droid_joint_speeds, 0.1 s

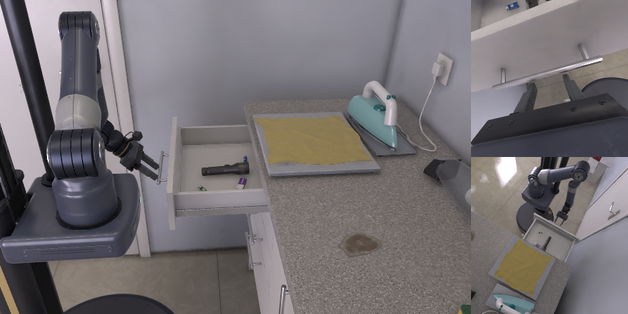R joints -94 59 108 -74 47 -17, 192 342 24, 70 0 -71, 0 -100 0, 55. Torso joints 511. Camera 355 -882 821, 8 85 -52, 100 -9 1

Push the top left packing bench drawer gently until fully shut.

[0.07, 0.02, 0.00, -0.09, -0.02, 0.03, 0.50, 0.000]
